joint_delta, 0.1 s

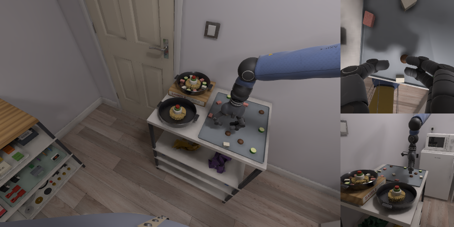R joints 103 26 -123 107 -61 3 -106, 716 -103 64, 0 0 -100, 7 -100 0, 36, tips 0 -30 159, 15 28 160, -15 29 160. Torso joints 727. Camera 132 20 741, 63 22 -75, 32 -95 0

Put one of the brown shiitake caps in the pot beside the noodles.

R501512492505506497507500t500500500i500500500m500499500
